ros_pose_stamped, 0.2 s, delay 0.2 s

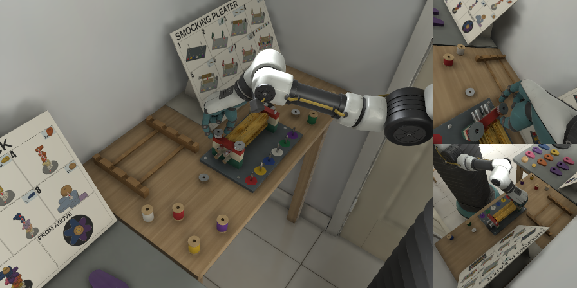R 596 -323 97, 0 1 -100, 100 1 0, 14, tips 4 27 125, 26 67 125, 7 45 69, -10 42 62, -22 40 56. Base. Camera 536 402 789, 6 -70 -71, -99 -12 3
pose: {position: {x: 0.5955, y: -0.3226, z: 0.0971}, orientation: {x: -0.705, y: -0.709, z: -0.001, w: 0.003}}
gripper: {position: 0.0138}
thumb: {thumb_x: 0.0036, thumb_y: 0.0272, thumb_z: 0.1246}
index: {index_x: 0.0262, index_y: 0.0669, index_z: 0.1255}
middle: {middle_x: 0.0069, middle_y: 0.0452, middle_z: 0.0695}
ring: {ring_x: -0.0097, ring_y: 0.0419, ring_z: 0.0623}
little: {little_x: -0.0218, little_y: 0.0402, little_z: 0.0559}
base: {forward: 0.0000, left: 0.0000, turn_left: 0.000}

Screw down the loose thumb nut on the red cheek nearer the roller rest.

pose: {position: {x: 0.5959, y: -0.3228, z: 0.0976}, orientation: {x: -0.705, y: -0.709, z: -0.001, w: 0.003}}
gripper: {position: 0.0000}
thumb: {thumb_x: 0.0103, thumb_y: 0.0466, thumb_z: 0.1229}
index: {index_x: 0.0234, index_y: 0.0474, index_z: 0.1217}
middle: {middle_x: 0.0069, middle_y: 0.0451, middle_z: 0.0691}
ring: {ring_x: -0.0097, ring_y: 0.0419, ring_z: 0.0620}
little: {little_x: -0.0216, little_y: 0.0402, little_z: 0.0559}
base: {forward: -0.0002, left: 0.0000, turn_left: 0.000}
